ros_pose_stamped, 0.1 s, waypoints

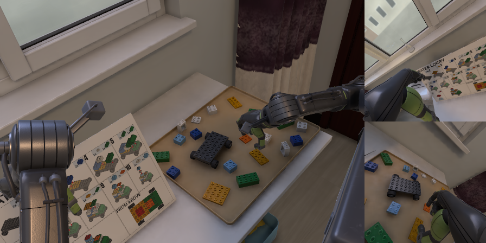R 376 -287 85, -1 0 -100, 88 -48 -1, 32, tips 16 14 113, 15 79 113, 7 44 74, -10 40 66, -21 39 60. L 533 248 366, 0 0 -100, -100 0 0, 96, tips 15 12 123, 21 -106 124, 4 -106 125, -13 -107 122, -28 -104 102. Base. Camera 116 385 835, 45 -59 -67, -84 -53 -9
right_pose: {position: {x: 0.3759, y: -0.2871, z: 0.0854}, orientation: {x: -0.861, y: -0.508, z: 0.001, w: 0.003}}
right_gripper: {position: 0.0323}
right_thumb: {thumb_x: 0.0156, thumb_y: 0.0142, thumb_z: 0.1128}
right_index: {index_x: 0.0152, index_y: 0.0795, index_z: 0.1131}
right_middle: {middle_x: 0.0067, middle_y: 0.0437, middle_z: 0.0739}
right_ring: {ring_x: -0.0099, ring_y: 0.0399, ring_z: 0.0664}
right_little: {little_x: -0.0211, little_y: 0.0389, little_z: 0.0597}
left_pose: {position: {x: 0.5326, y: 0.2484, z: 0.3655}, orientation: {x: 0.707, y: -0.707, z: -0.001, w: 0.001}}
left_gripper: {position: 0.0960}
left_thumb: {thumb_x: 0.0151, thumb_y: 0.0120, thumb_z: 0.1231}
left_index: {index_x: 0.0211, index_y: -0.1056, index_z: 0.1242}
left_middle: {middle_x: 0.0040, middle_y: -0.1062, middle_z: 0.1253}
left_ring: {ring_x: -0.0125, ring_y: -0.1069, ring_z: 0.1215}
left_little: {little_x: -0.0281, little_y: -0.1044, little_z: 0.1022}
base: {forward: 0.0000, left: 0.0000, turn_left: 0.000}

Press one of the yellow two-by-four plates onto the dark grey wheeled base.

right_pose: {position: {x: 0.3658, y: -0.2938, z: 0.0756}, orientation: {x: -0.859, y: -0.512, z: 0.000, w: 0.000}}
right_gripper: {position: 0.0306}
right_thumb: {thumb_x: 0.0156, thumb_y: 0.0158, thumb_z: 0.1114}
right_index: {index_x: 0.0158, index_y: 0.0771, index_z: 0.1106}
right_middle: {middle_x: 0.0064, middle_y: 0.0438, middle_z: 0.0729}
right_ring: {ring_x: -0.0099, ring_y: 0.0405, ring_z: 0.0651}
right_little: {little_x: -0.0210, little_y: 0.0393, little_z: 0.0585}
left_pose: {position: {x: 0.5323, y: 0.2486, z: 0.3660}, orientation: {x: 0.707, y: -0.707, z: 0.000, w: 0.001}}
base: {forward: 0.0004, left: -0.0009, turn_left: 0.000}
